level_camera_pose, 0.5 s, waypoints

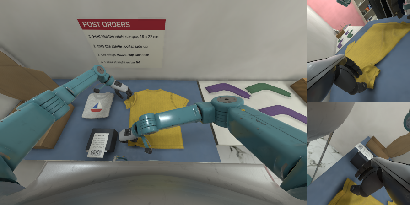R -124 561 135, 0 100 0, -100 0 2, 26, tips 15 26 125, 21 67 126, 4 67 125. L -197 561 420, 1 100 0, -100 1 2, 25, tips 15 -26 124, 21 -67 125, 5 -67 125. Base. Camera 619, 0 83 56, 100 0 0
R469640284500600500400500502026t500500500i500500500m500500500 L451640355501600500400501502025t500500500i500500500m500500500 B500500500

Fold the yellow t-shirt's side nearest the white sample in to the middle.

R469648283500600501400500502026 L454648355500600500400500502025i500501500
